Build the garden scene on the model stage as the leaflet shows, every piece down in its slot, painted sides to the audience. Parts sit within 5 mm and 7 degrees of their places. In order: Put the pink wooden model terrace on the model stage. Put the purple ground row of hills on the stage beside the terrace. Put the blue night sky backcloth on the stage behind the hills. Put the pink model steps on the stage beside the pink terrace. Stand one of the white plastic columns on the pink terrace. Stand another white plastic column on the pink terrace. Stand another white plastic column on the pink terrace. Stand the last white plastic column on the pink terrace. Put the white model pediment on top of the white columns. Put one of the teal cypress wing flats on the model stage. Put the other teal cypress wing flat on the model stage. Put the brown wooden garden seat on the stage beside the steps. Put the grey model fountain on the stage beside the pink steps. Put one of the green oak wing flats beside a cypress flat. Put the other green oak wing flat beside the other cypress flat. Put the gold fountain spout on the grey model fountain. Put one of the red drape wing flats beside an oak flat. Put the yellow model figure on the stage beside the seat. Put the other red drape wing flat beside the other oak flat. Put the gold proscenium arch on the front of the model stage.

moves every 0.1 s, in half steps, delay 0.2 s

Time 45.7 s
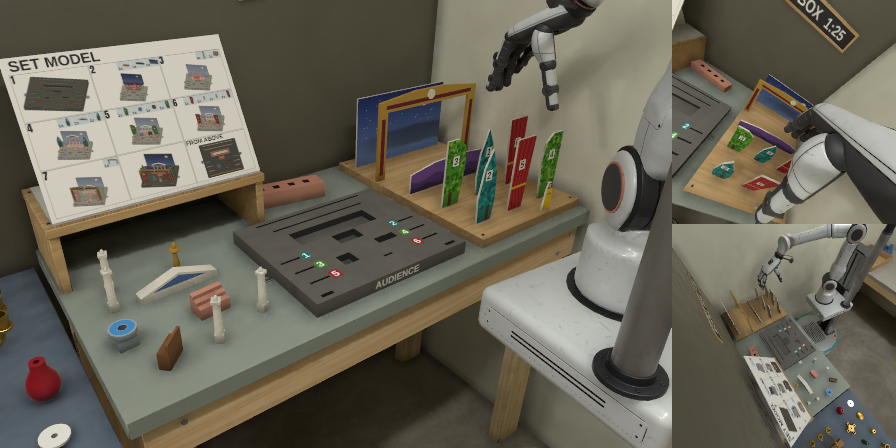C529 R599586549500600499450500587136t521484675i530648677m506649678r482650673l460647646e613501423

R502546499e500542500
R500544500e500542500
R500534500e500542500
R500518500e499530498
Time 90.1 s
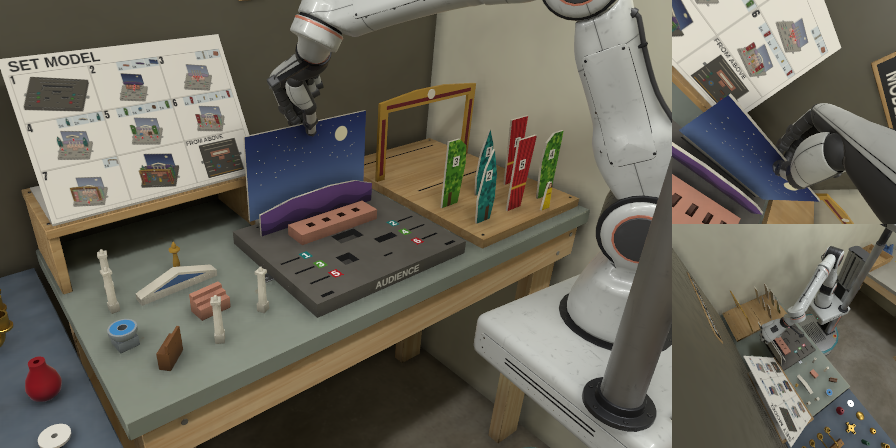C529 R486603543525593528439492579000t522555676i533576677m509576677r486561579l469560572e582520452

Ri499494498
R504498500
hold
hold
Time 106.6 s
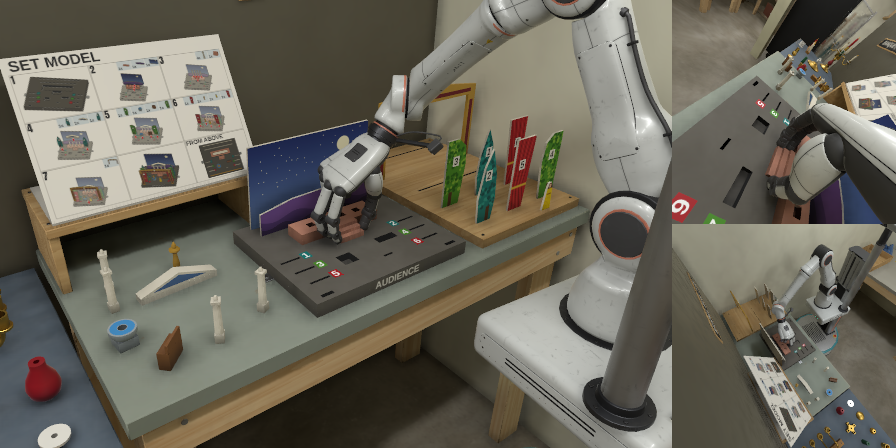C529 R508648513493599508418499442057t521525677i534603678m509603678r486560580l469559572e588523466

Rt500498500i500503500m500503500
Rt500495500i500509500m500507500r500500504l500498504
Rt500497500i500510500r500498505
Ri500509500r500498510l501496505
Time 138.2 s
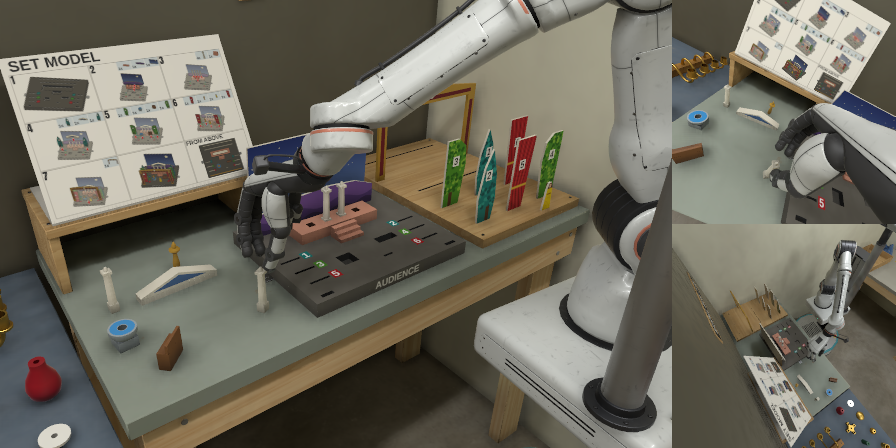C529 R470631460484598490445500584034t521538677i534594678m508594677r486557593l469556585e591515435

hold
R500500500
hold
R501498502
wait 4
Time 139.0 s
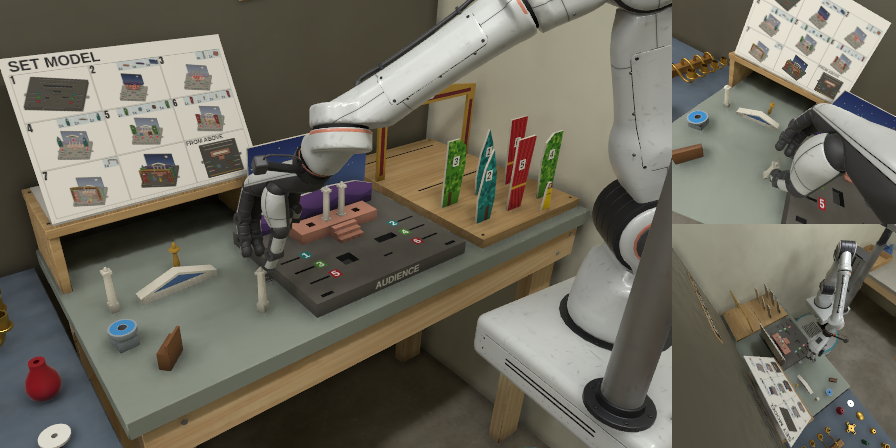C529 R470631460484598490445500584034t521538677i534594678m508594677r486557593l469556585e591516435

hold
R502520499
R502542499
R503558501
R503558501
R503548501
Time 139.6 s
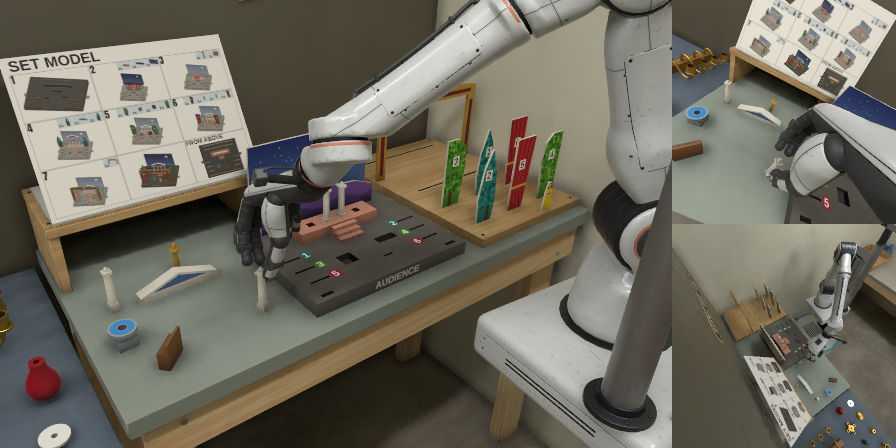C529 R469639460484598490445500584034t521538677i534594678m508594677r486557593l469556585e586517436

R503532501500500500500
R503514501
hold
hold
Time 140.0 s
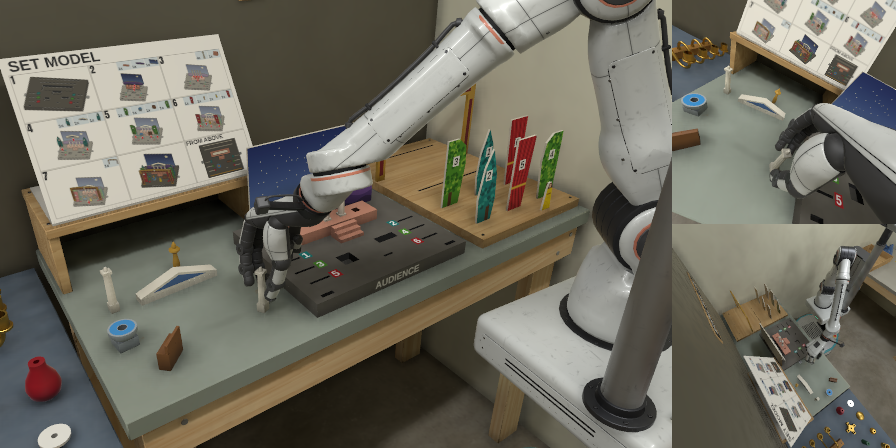C529 R470647460484598490445500584034t521538677i534594678m508594677r486557593l469556585e581519436

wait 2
Rt501506500i500496501m501496501
hold
Rt500505500i500495500m500495500
R503500501t500505500i500493500m500494500
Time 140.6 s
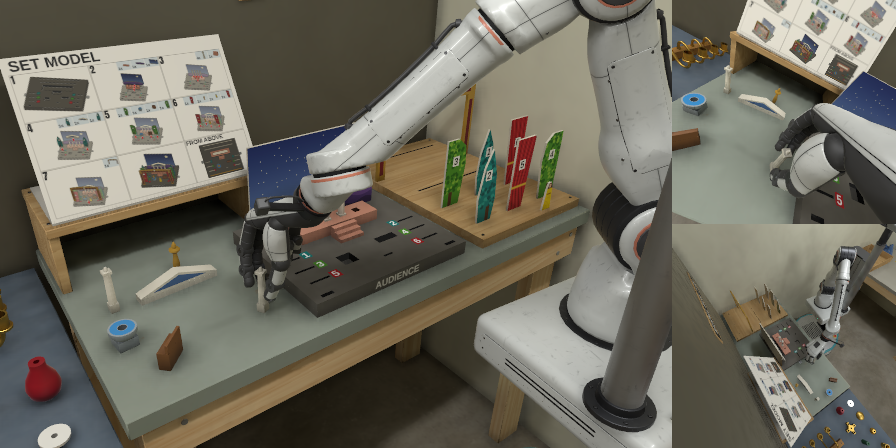C529 R469646460484598490445500584027t521543677i534591679m509591678r486557593l469556585e581519436

Rt500504500i500494500m500494500
Rt500505500i500494500m500494500
Rt500505500i500493500m500494500
Rt500505500i500494500m500494500
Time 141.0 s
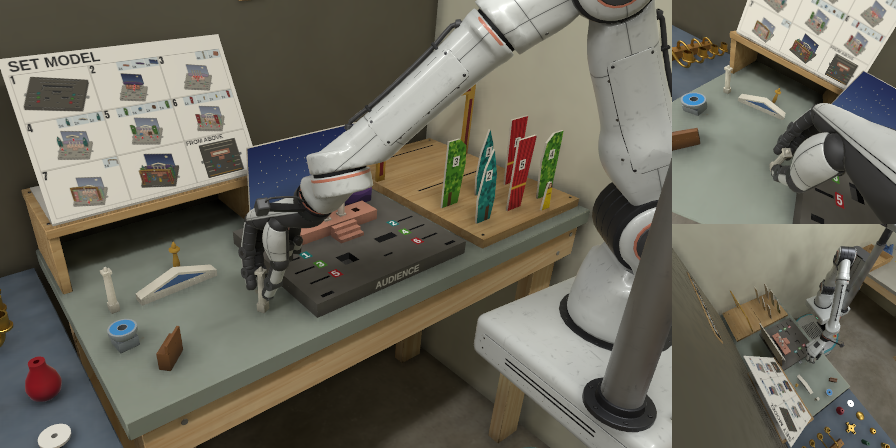C529 R470647460484598490445500584014t522548677i534584678m509584678r486557593l469556585e581519436

Rt500505500i500493500m500494500
Rt500505500i500494500m500494500
Rt500502499i499497499m500498499
Rt500506498i499497498m499497498r500500498l501500498
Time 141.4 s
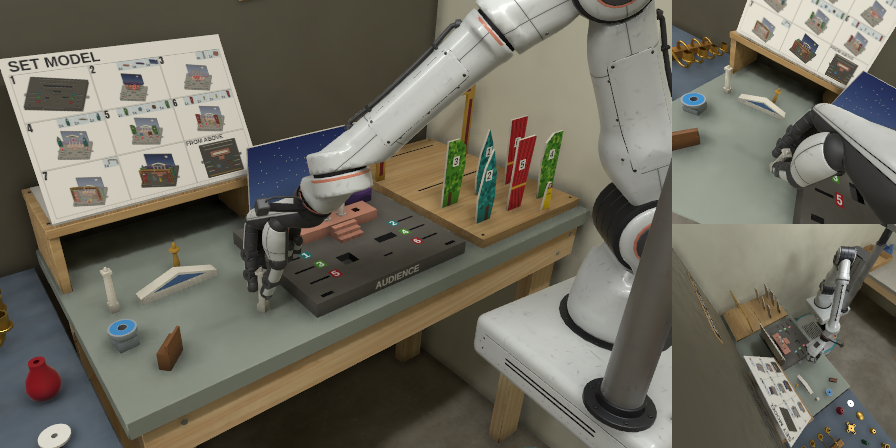C529 R470647460484598490445500584004t522552677i534577679m509578679r486557593l469556585e581519436

Rt501510496i499497498m499496497r500500496l501501496
Rt501511496i499496498r500500496
R501482502t501511497i499495498m500495497r500500496l501501496
R503454505t500509497r500500496l501501497
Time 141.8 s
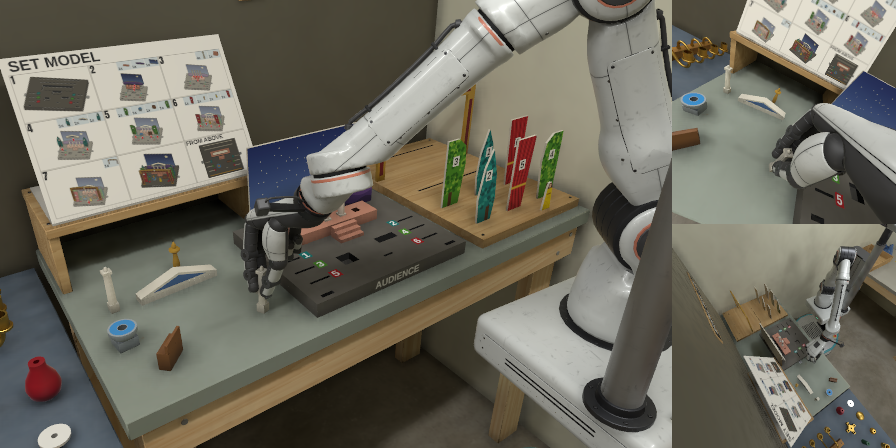C529 R470647460484598490445500584001t522554676i534576678m509578678r486557590l470556581e581519436

R512428519500504500500r500501496l501501497
R525414541500508500500r500501496l500501497
R538418566500512500500
R549438583499516498500m500494498r499501496l500501497
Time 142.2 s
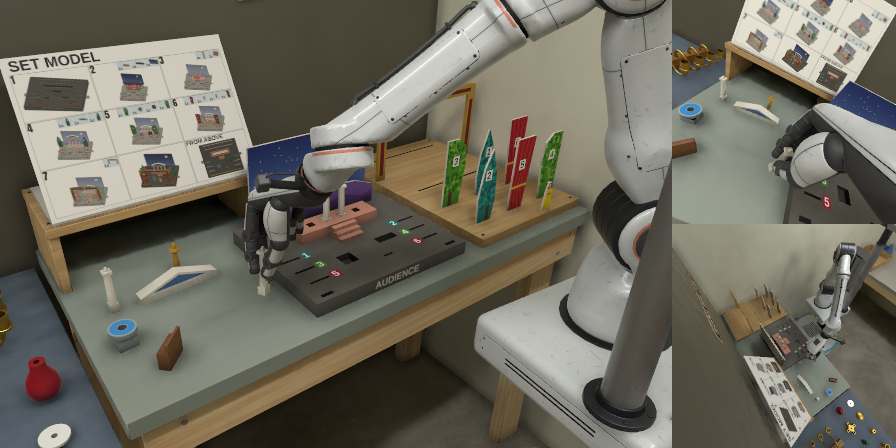C529 R472633465484598490448500585001t522554676i534576678m509578678r486558585l470558577e591516436

R553452592501516497500
R557456595502516499500r499501497l500501497
R559456598502518499500
R558458596501520497500r500502498
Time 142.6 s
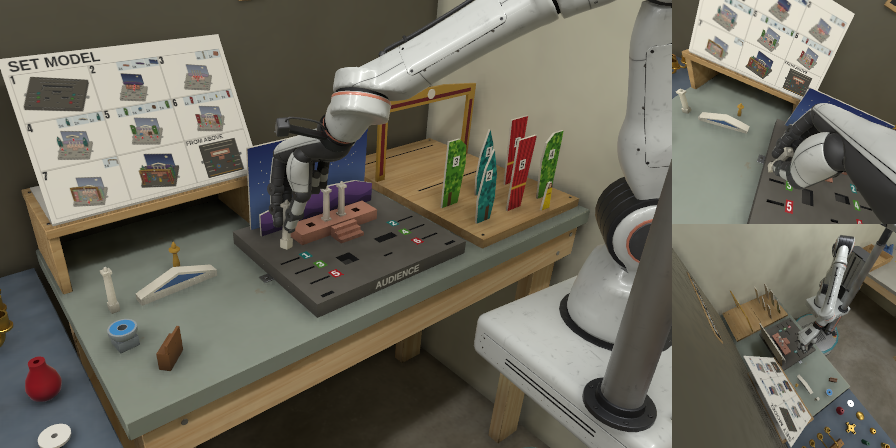C529 R483622483483598492458500591001t522554676i534576678m509578678r486558581l469559574e602513437

R558458596501520497500
R558458596504518498500
R559458598504518498500
R559456598504518498500
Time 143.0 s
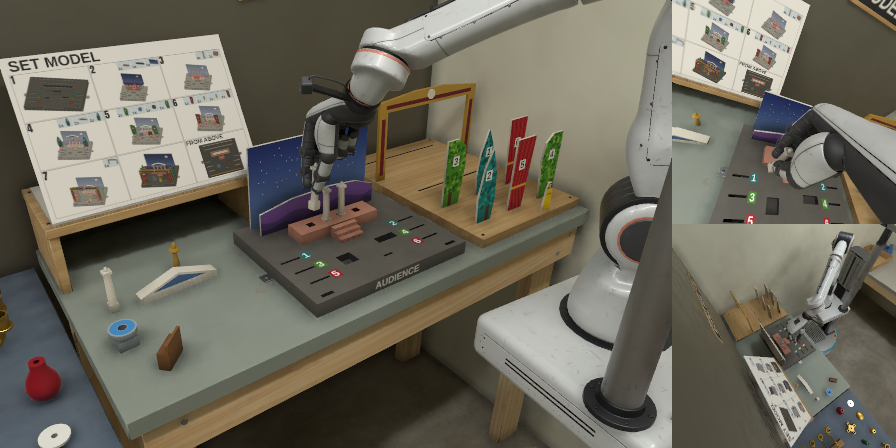C529 R496613504483598494471501596001t522554676i534576678m509578678r486560580l469559573e608513436

R558464596501518497500
R557476599501520497500
R550514587504518498500
R538564562504512498500
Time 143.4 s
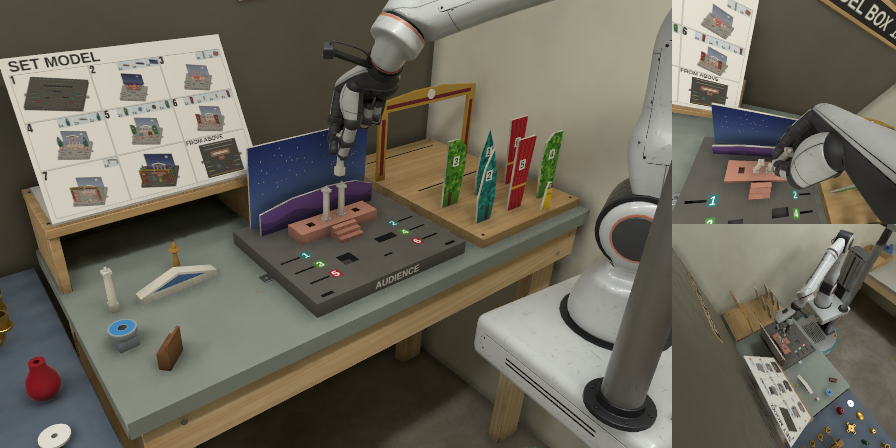C529 R508605525483598496484501599001t522554676i534576678m509578678r486560580l469559573e609513437

R522594536
R509600513502504499500
R504586500
R503562496
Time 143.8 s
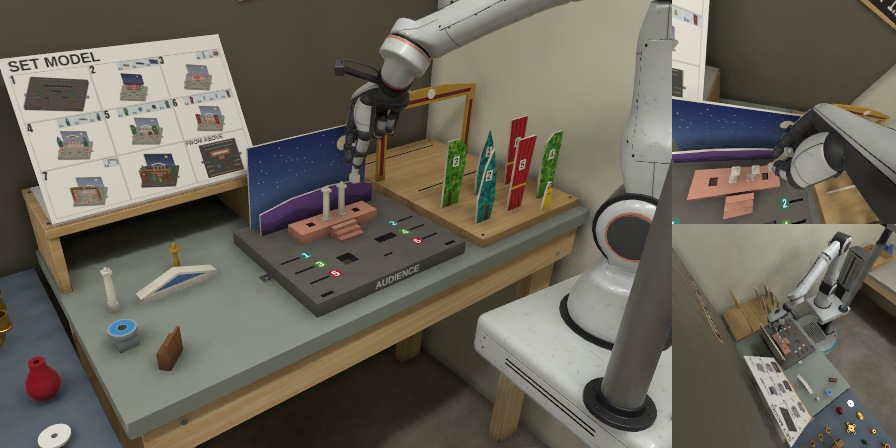C529 R513622534484599497489501599001t522554676i534576678m509578678r486560580l469559573e603514443

R501534497
R501514497
hold
hold
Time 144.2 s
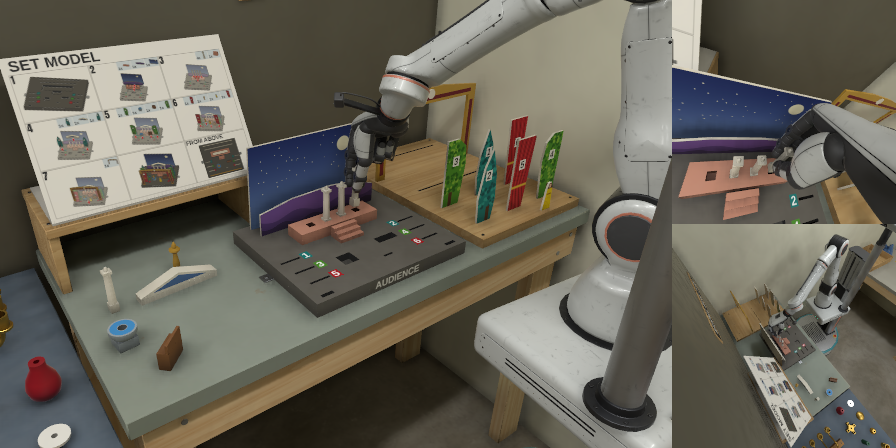C529 R513631534484599498490500599001t522554676i534576678m509578678r486560580l469559573e599514446

hold
hold
Rt501509498m499493497r499501499
hold
hold
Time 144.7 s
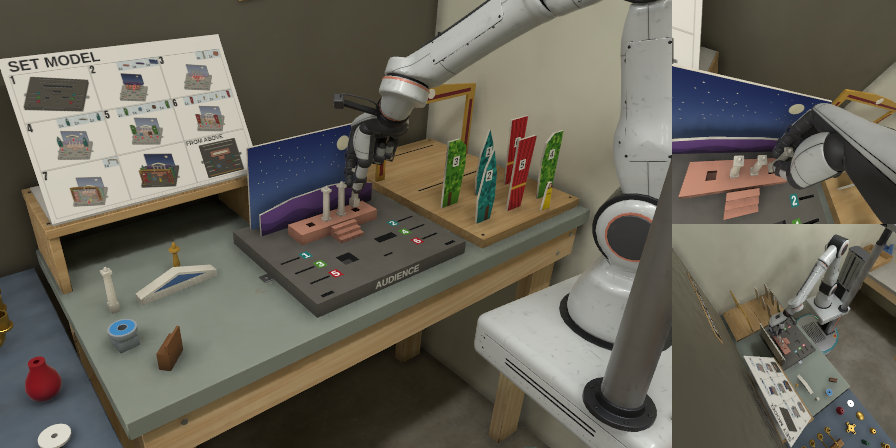C529 R513631534484599498490500599001t522554676i534576678m509577678r486560579l469559573e600514446

R502500499
R502500499502498499500
R502502499505498497500
R501502497505500497500
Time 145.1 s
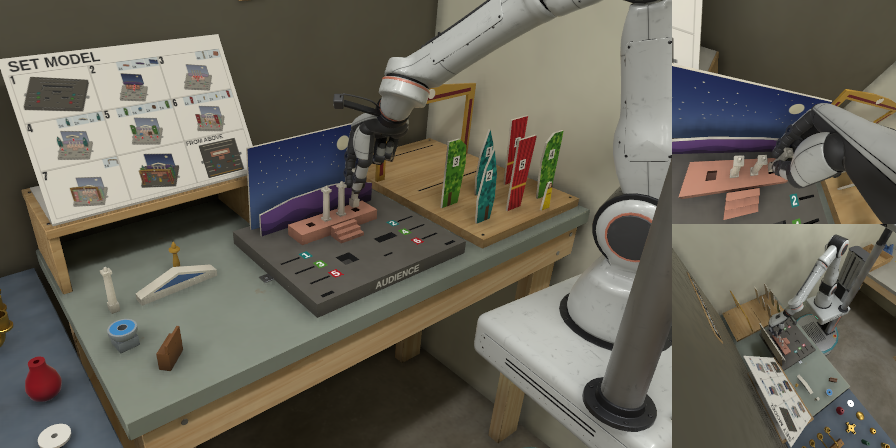C529 R513631534484599499489500599001t522554676i534576678m509577678r485560579l469559573e599514446

R501502497505500497500
R501502497505498497500
R503502496505498497500
R503502496
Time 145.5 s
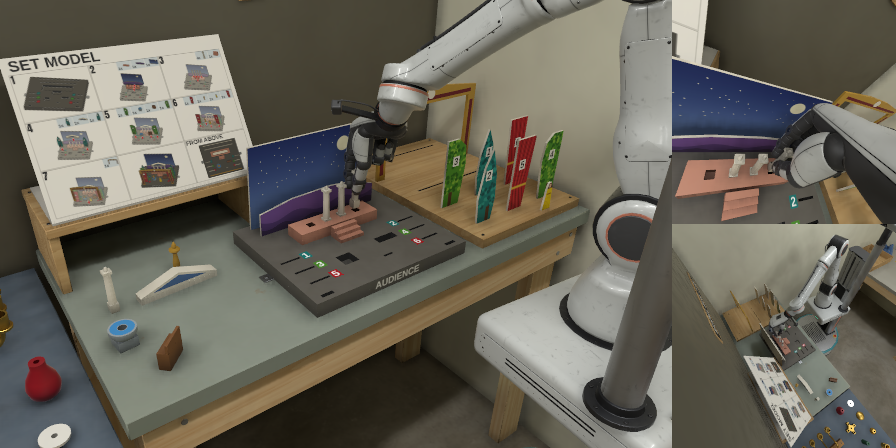C529 R513632534486599503489496599001t522554676i534576678m509577678r485560579l469559573e599515446

R501502497504500498500
R502502499505498497500
R502502499
R502502499502500499500
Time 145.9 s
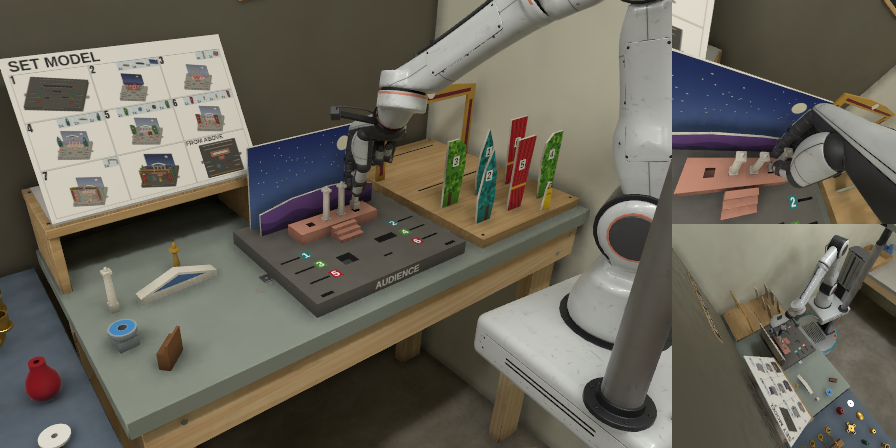C529 R513633534488599506488492599001t522554676i534576678m509577678r485560579l469559573e598515446

R502502499
R502502499
R502502499
R502502499
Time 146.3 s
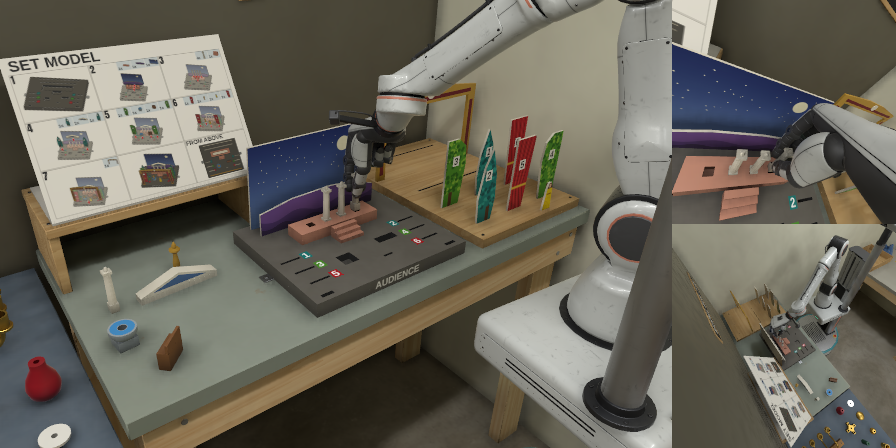C529 R513633534489599507488492599001t522554676i534576678m509577678r485560579l469559573e598515446

hold
R502504499
R502498499
hold
hold
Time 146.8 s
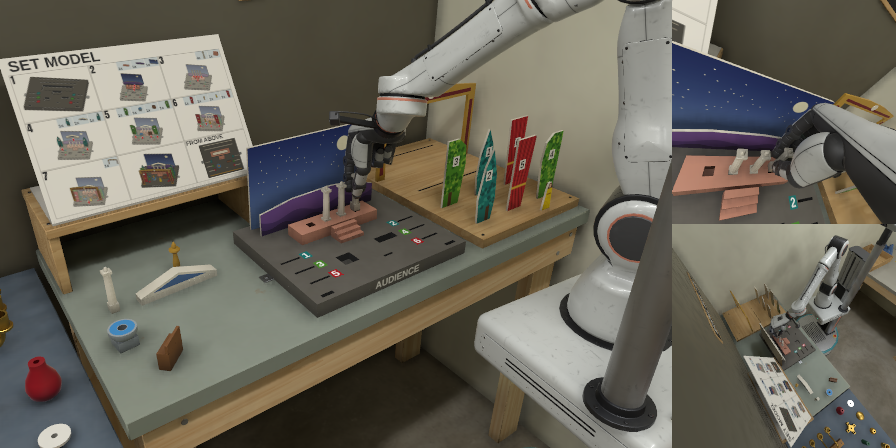C529 R513634533489599507488491599001t522554676i534576678m509577678r485560579l469559573e598515446

hold
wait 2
R503498501
R503496501499500498500t499509497r500501500
R503494501497498499500
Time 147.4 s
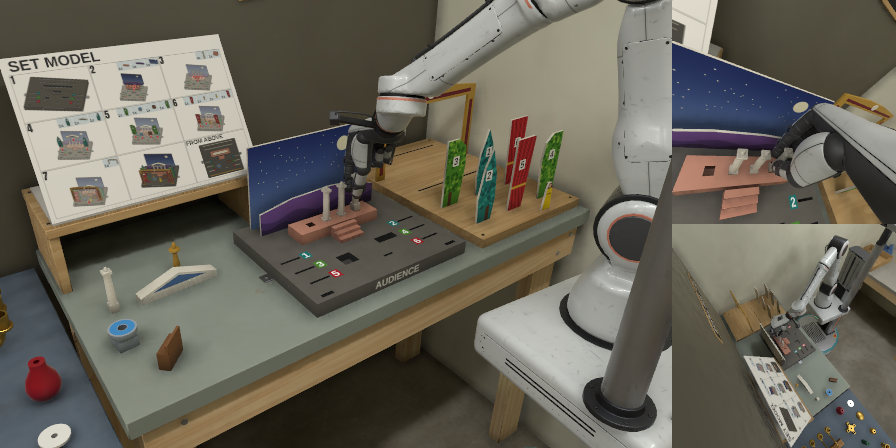C529 R513634533489599507488492599001t522554677i534576678m509577678r485560579l469559573e598515446

R503494501497498499500
R504498503497498499500
hold
R503502501
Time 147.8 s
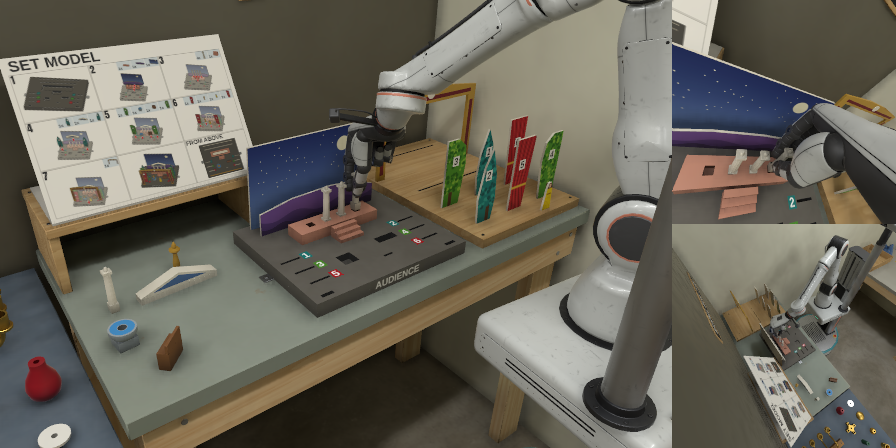C529 R513633534490599505487493599001t522554676i534576678m509577678r486561579l469559573e598515446

R502502499
R502502499
R502502499
R504504498
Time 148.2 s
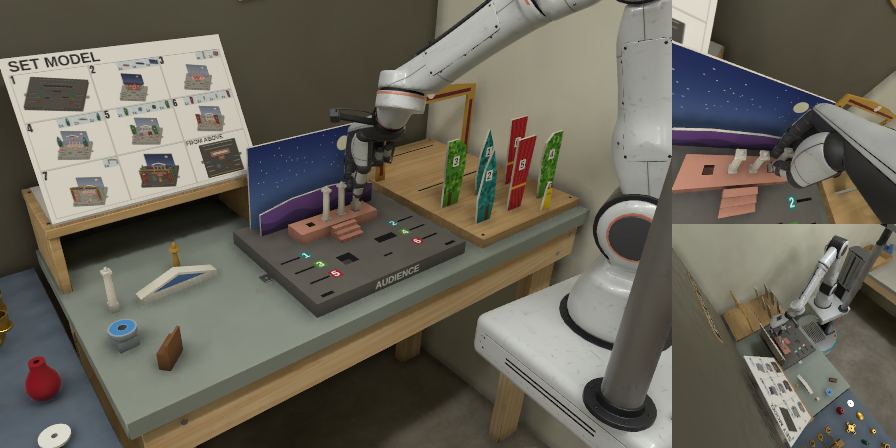C529 R513634534490599504486494599001t522554676i534576678m509577678r486561579l469559573e598515446

R504506498
R502506499
R503506501
R503506501
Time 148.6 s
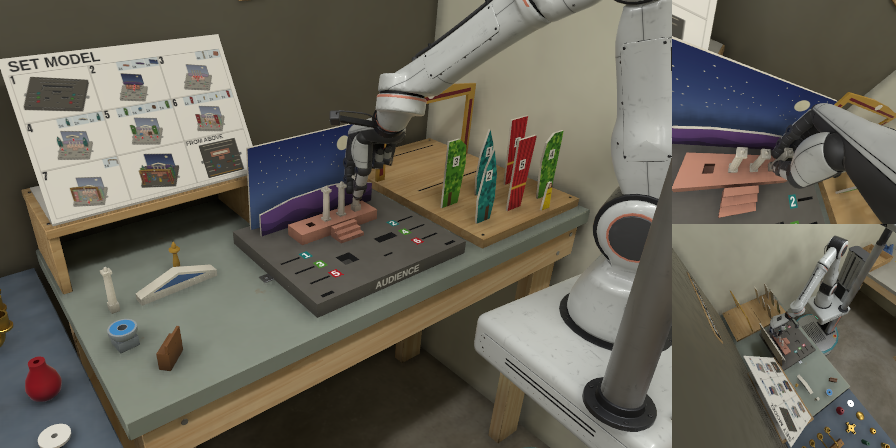C529 R514635534490599505486494599001t522554676i534576678m509577678r486561579l469559573e597515447

R502508499
R502506499
hold
hold
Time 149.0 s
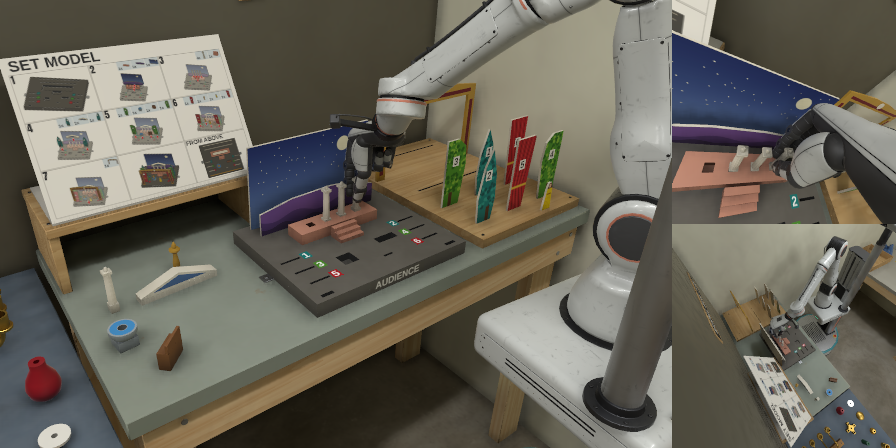C529 R514637534490599504486494599001t522554676i534576678m509577678r486561579l469559573e596515447

hold
Rt500506498i499497499m500497498
Rt500501500i500499500m500499500
Rt500499500i500501500m500501500l500500501
Rt500498500i500502500m500501500l500500501
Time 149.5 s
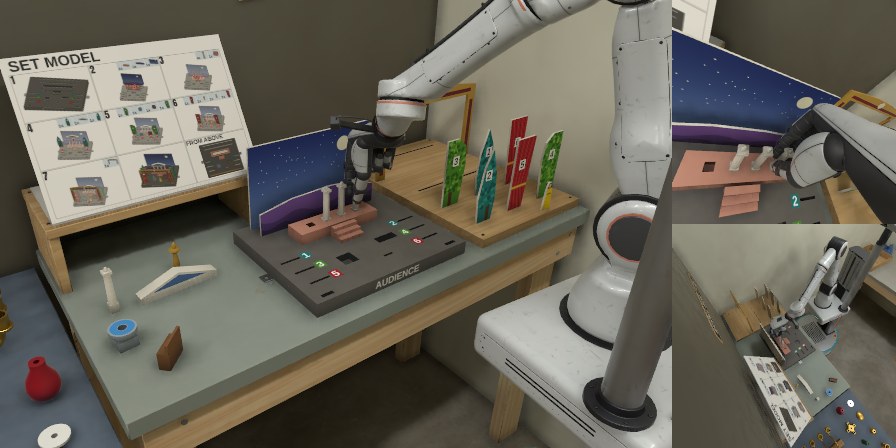C529 R514637534490599505486494599001t522554676i534576678m509577678r486561579l469559573e596515447

Rt500498500i500502500m500502500l501500500
Rt500498500i500503500m500503500l501500500
Rt500493500i501511501m500510500r500498503l501498503
Rt500488500i499515500m500514500r500496505
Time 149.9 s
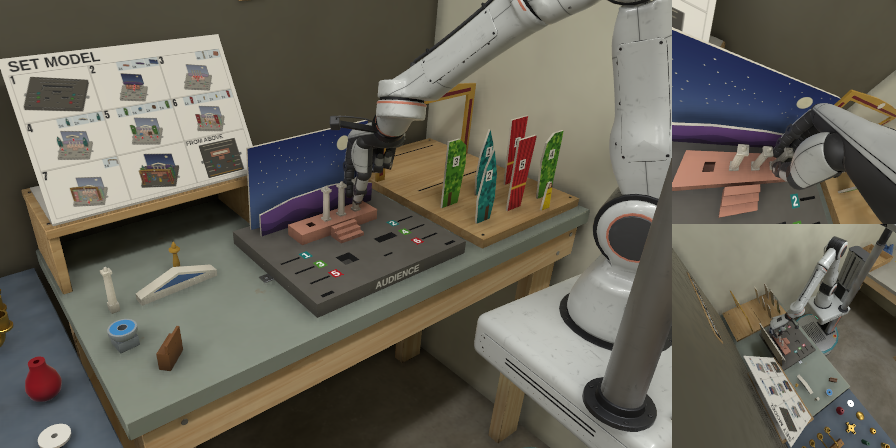C529 R514637534490599505486494599006t522551677i535578678m509579678r486561580l469559573e596515447

Rt500489500i499513500m500512500r500496506l501496505
Rr500499508l502497505
Ri500502500r500500506
Rr500501505l501500502
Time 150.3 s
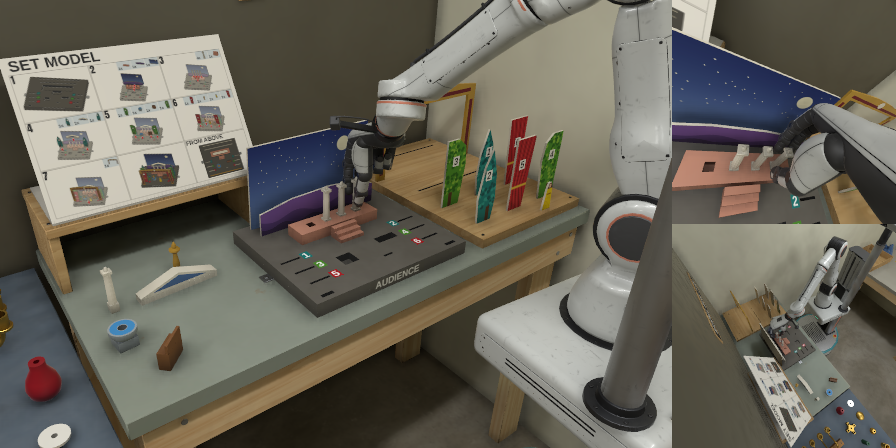C529 R514637534490599505486494599032t521540677i534593678m509593678r486557586l469556578e596515447

Rr500500503l500500502
Rr500500503l500500502
Rl500500502
Rl501501502
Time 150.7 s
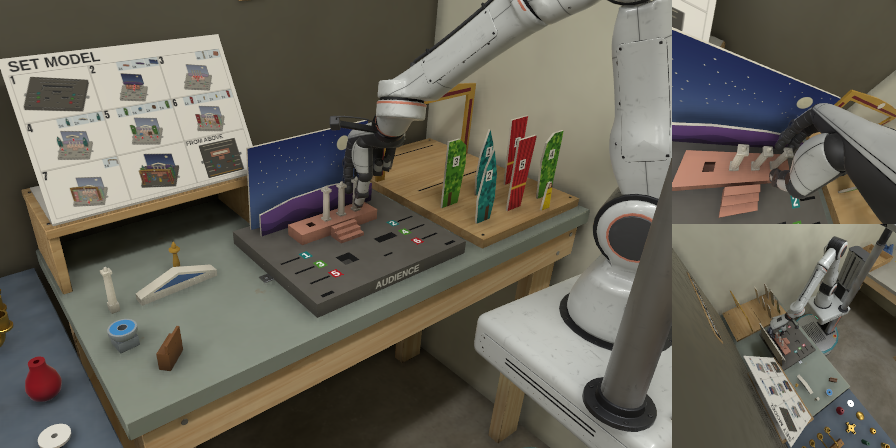C529 R514637534490599505486494599034t521538677i534594678m509594678r486557592l470555582e596515447

Rr500500501
Rl500501501
Rl500500501
hold
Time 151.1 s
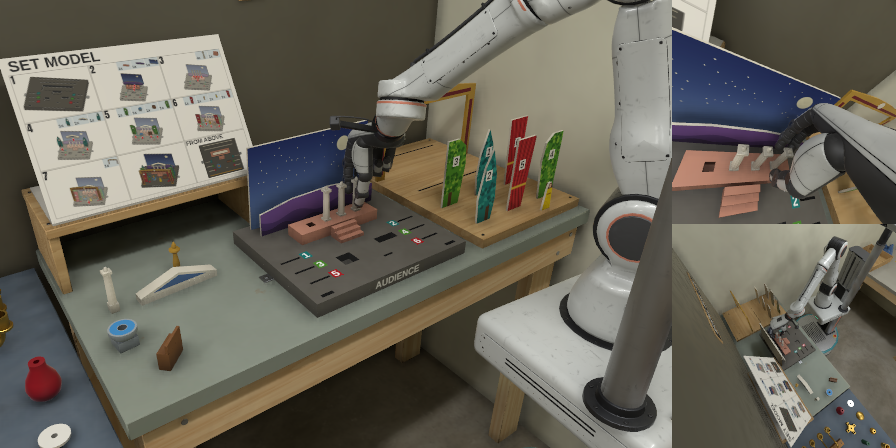C529 R514637534490599505486494599034t521538677i534594678m509594678r486557594l470556584e596515447

R502488499
R502464499
R499436498
R494408492502496499500
R478406473501490497500
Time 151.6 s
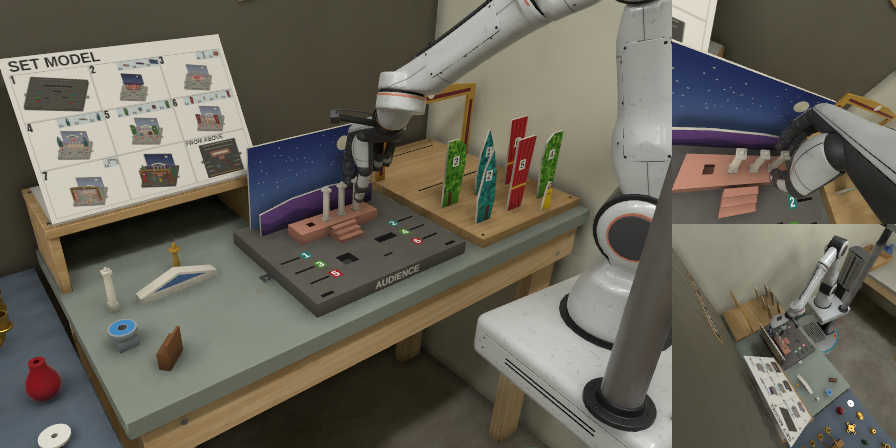C529 R513630534489599505486494599034t521538677i534594678m509594678r486557594l470555585e599514445

R451442442502480495500
R428480415504472494500
R421502405504470494500
R418504405504470494500
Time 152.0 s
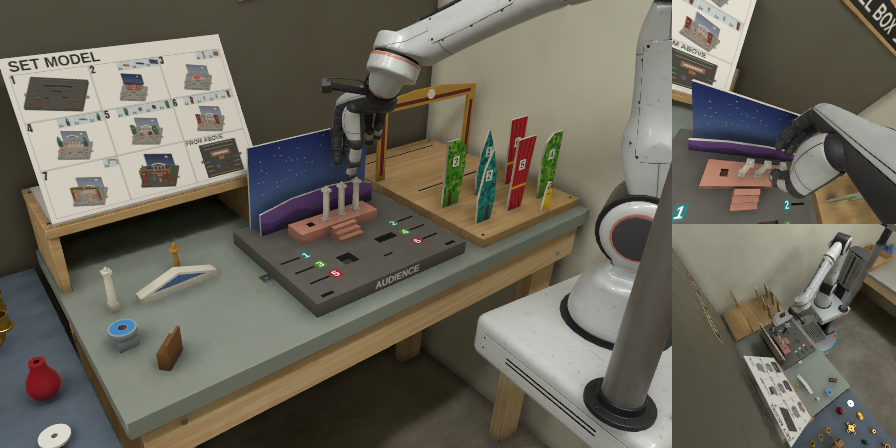C529 R504617522492600506473492596034t521538677i534594678m509594678r486557594l470555585e603513440

R416506406504468494500
R416508408504468494500
R413506412502468495500
R408506414502468495500
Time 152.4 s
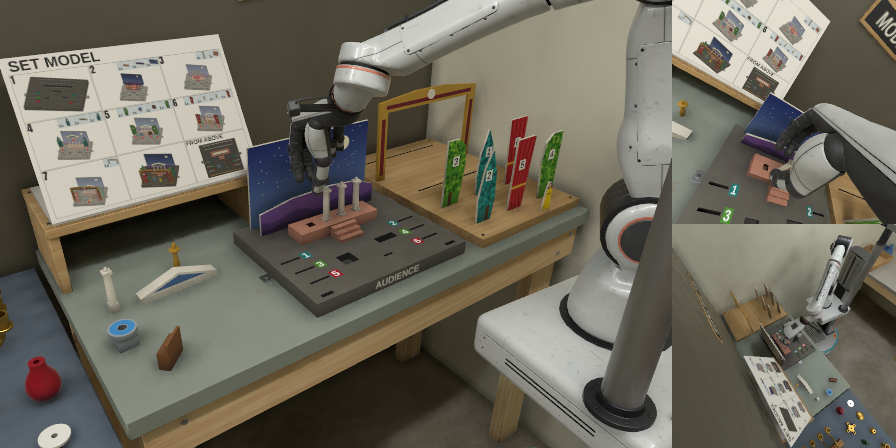C529 R485618503497600508452491587034t521538677i534594678m509594678r486557594l470555585e597514440

R403506423502470495500
R399506428503468496500
R396506436503468496500
R393504440503470496500
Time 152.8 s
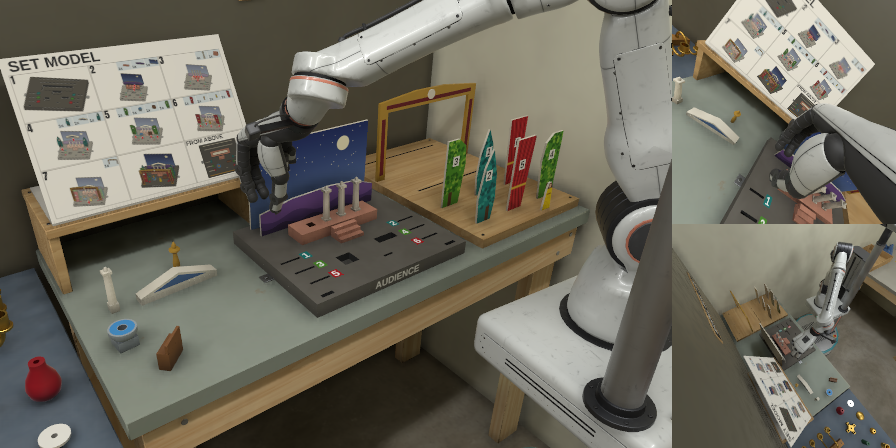C529 R464619486500599511433492573034t521538677i534594678m509594678r486557594l470555585e584518440

R389506444503470496500
R388504447503470496500
R387504449504470498500
R388504451504470498500
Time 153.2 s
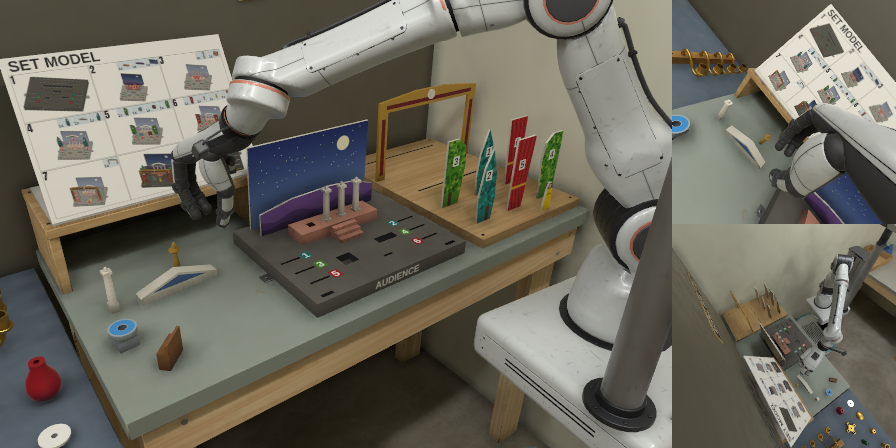C529 R440621474503599513418495556034t521538677i534594678m509594678r486557594l470555585e566527440

R390504450504470498500
R396506454504472498500
R405514458504476498500
R417520464502478499500
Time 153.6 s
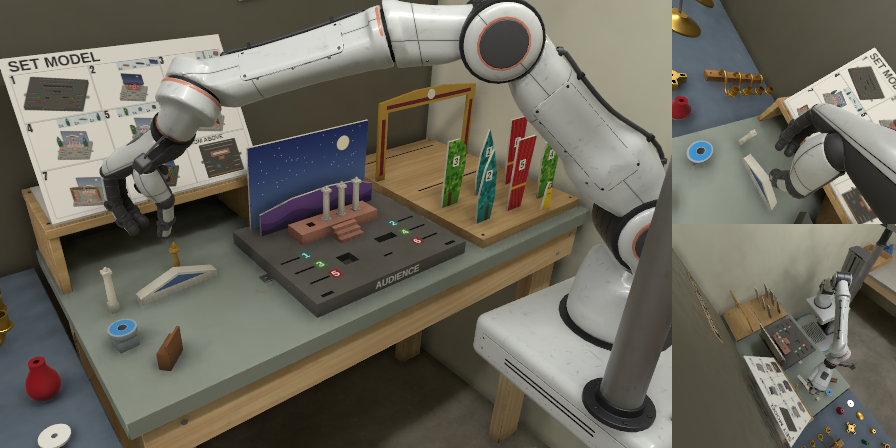C529 R416622464505598517407498537034t521538677i534594678m509594678r486557594l470555585e548542439

R442532473501484502500
R470546488502492504500
R489538496
R499516498
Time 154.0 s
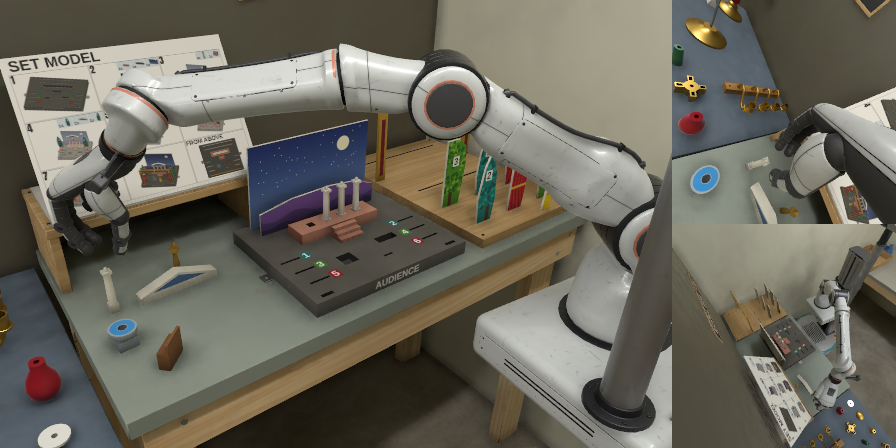C529 R403629459505598519403500526034t521538677i534594678m509594678r486557594l470555585e537557438

R502500499499500503500
R503498501
hold
hold
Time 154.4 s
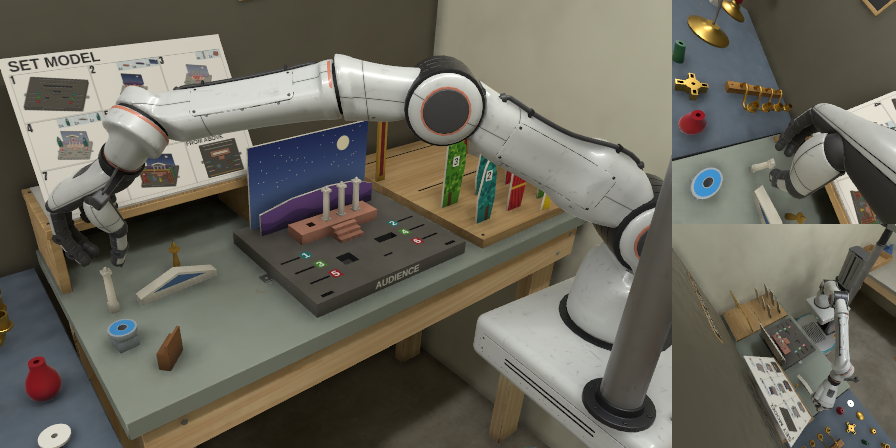C529 R402631459504598519403499526034t521538677i534594678m509594678r486557594l470555585e536558438

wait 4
R504496498
hold
hold
hold
R506516499
R507536501499498498500
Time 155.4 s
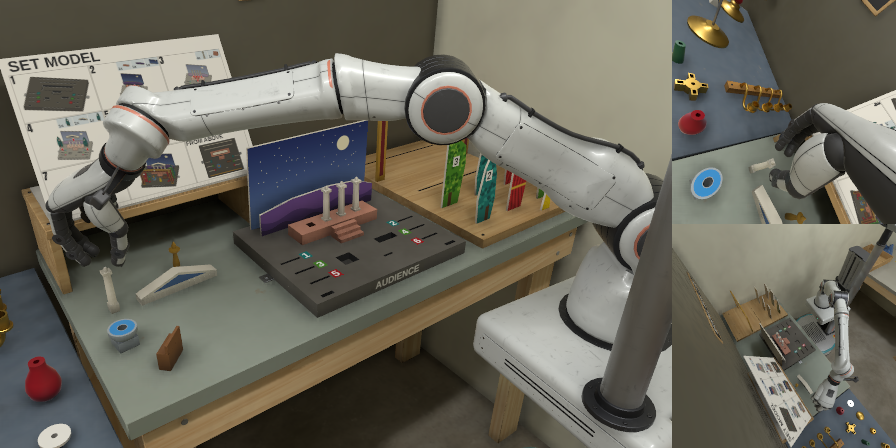C529 R402631459504598519403499526034t521538677i534594678m509594678r486557594l470555585e537557438

R504550500
R504550500
R504542498
R504528498
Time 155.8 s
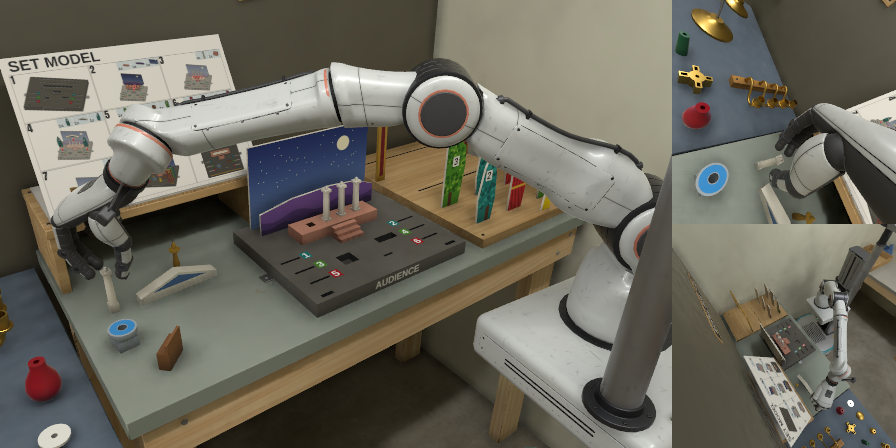C529 R403641459505598518403500525034t521538677i534594678m509594678r486557594l470555585e536559438

R504512498
hold
hold
R503496501
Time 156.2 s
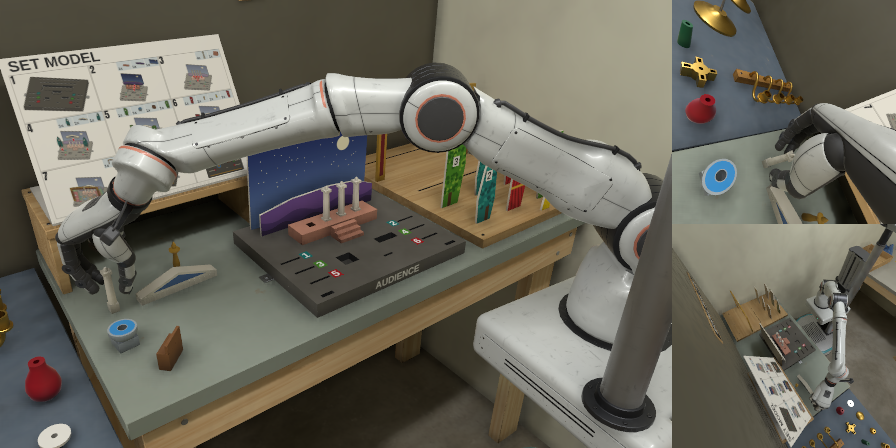C529 R403645458504598518403500525034t521538677i534594678m509594678r486557594l470555585e535560438

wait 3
Rt500505500i500494500m500494500
hold
Rt500505500i500494500m500494500
Rt500504500i500494500m500494500
Rt500504500i500494500m500494500
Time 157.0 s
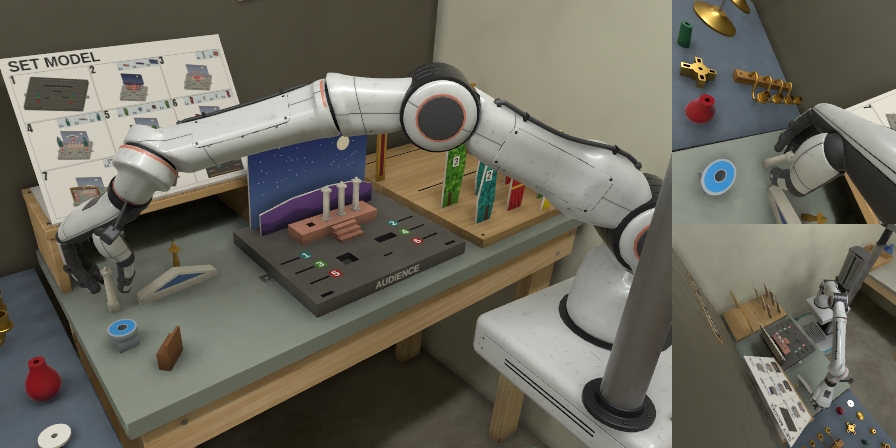C529 R403645459504598518403500525025t522543677i534589678m509589678r486557594l470555585e535560438

Rt500504500i500493500m500494500
Rt500504500i500493499m500494499
Rt500504500i500493499m500494499
Rt499504500i500494500m500495500
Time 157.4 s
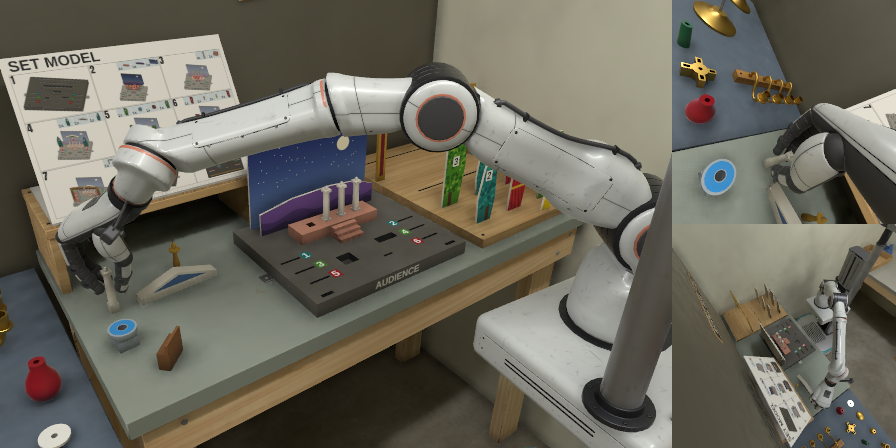C529 R403645459504598518403500525012t522548677i534581679m509582678r486557594l470555585e535560438

Rt499505500i500496500m500496500
Rt500501500i499500500m500500499
Rt501505498i499500499m500499498r500500498l500500499
Rt501508497i499498499m500497498r500500496l501500496
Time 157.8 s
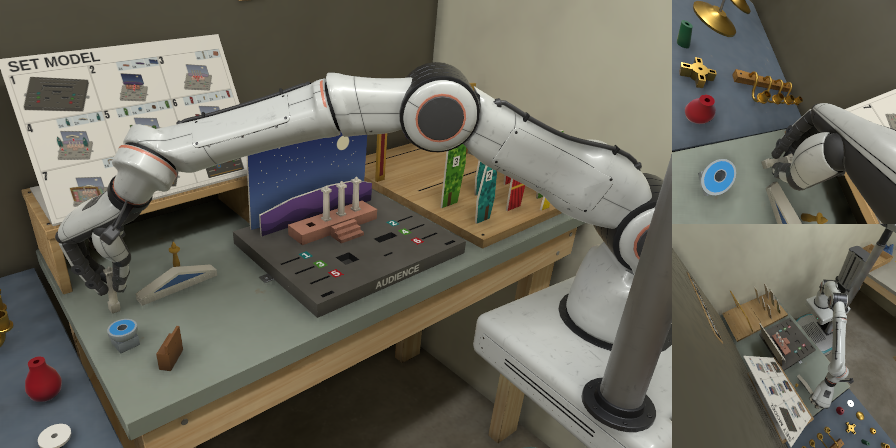C529 R403645459504598518403500525003t521551677i534575678m509577678r486557594l470555585e535560438

Rt501509497i499496498m500496498r500500496l501501496
R504482500t500506498r500500496l501501496
R508456503t500504499i499497499m500496499r500500496l501501496
R522430513t500505499r500500496
